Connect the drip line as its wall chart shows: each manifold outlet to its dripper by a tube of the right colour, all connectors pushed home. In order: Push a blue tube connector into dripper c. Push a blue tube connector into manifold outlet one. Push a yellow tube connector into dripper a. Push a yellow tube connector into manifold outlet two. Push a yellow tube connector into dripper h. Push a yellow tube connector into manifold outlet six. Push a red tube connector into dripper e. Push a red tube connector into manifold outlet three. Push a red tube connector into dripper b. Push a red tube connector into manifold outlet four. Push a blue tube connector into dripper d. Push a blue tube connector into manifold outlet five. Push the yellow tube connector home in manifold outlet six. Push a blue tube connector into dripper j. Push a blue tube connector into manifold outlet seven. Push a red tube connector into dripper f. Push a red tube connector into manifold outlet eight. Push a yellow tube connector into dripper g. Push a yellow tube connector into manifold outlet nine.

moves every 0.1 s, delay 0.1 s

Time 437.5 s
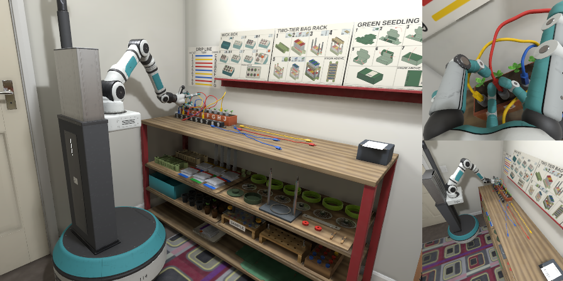C516 R462565766574517565502596472022t500481633i612464630m512515633r487514632l387463629e395477659

Rm472491475
R500501498500500501500
R500502497498501504500
R501503496495502508500t500500499m471491474
R500504495494501511500
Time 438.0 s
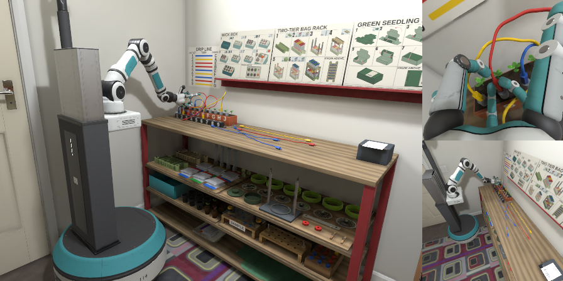C516 R463565766574522564498595470022t500481633i612464630m512514633r487514632l387463629e395477659

R499505495495501511500r529501486
R499506496496501507500m472493475
R498507498t500500501m472494475
R500508498m472495476
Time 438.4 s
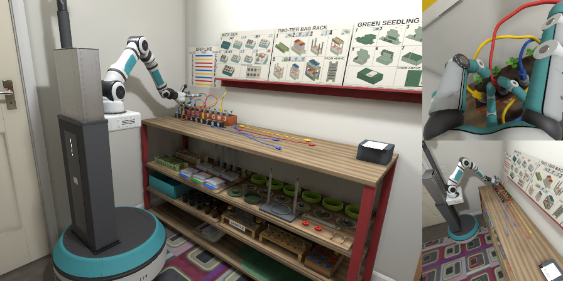C516 R463567766571534562487593465019t500481631i612464630m512512631r487512632l387463629e394474656

R501508498m471496476
R502507496t500500502m471497477
R502507495r528504487
R501506495t500501501m472498478
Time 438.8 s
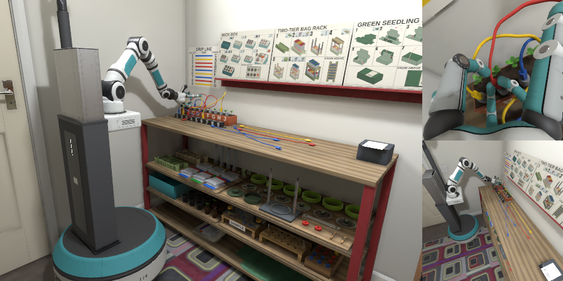C516 R463567766571534562487593465019t500480633i612464630m512511631r487511632l387463629e395474657

R499506496r528505488
Rt500502500m472499479
Rr527505488
Rm472500480
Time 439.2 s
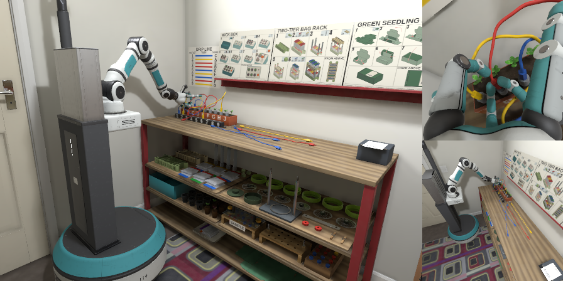C516 R463567766571534562487593465019t500481633i612464630m512511631r487511632l387463629e395474657

Rr527506489
Rt500500501m473502481r526508489
R500504496t500496500m475505482r524511490
R500502496t500491500m478509484r521515491
R499501496t500486501m480513486r518519492
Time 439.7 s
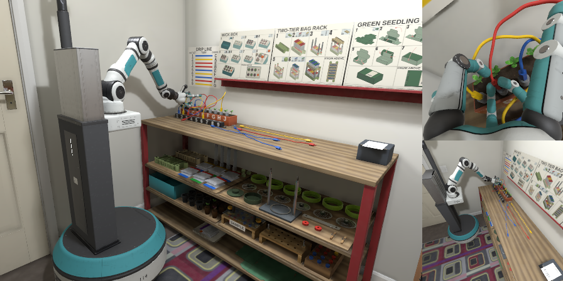C516 R463567766571534562487593465022t500480632i612464630m512513630r487513631l387463629e395474657

R499500496t500487500m482514488r517520493
Rt500495500m483512490r517519495
R499504496t500500499m484509492r516516496
Rt500502500m485507493r516515497
